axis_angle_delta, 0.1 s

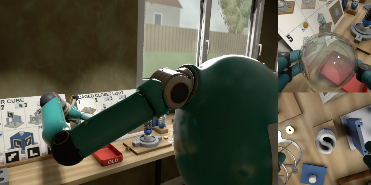R 572 -187 154, -1 1 -100, 95 -30 -1, 123, tips 0 -71 145, 12 70 147, -12 69 146. L 480 350 186, 42 -70 -57, -86 -52 1, 74, tips 0 50 145, 12 -41 147, -12 -41 147. Base. Camera -456 650 512, 83 -53 -19, -53 -85 3

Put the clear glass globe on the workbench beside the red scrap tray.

right position: 0.0 0.0 0.0; rotation: 0.43 -0.90 -0.07 0.2; gripper: 12.4; thumb: 0.0 0.0 0.0; index: 0.0 0.0 0.0; middle: 0.0 0.0 0.0
left position: 0.3 3.2 -2.6; rotation: 0.72 0.53 0.44 0.3; gripper: 5.9; thumb: 0.0 -1.3 -0.1; index: 0.0 1.2 -0.1; middle: 0.0 1.1 -0.1
base: 0.0 0.0 0.0
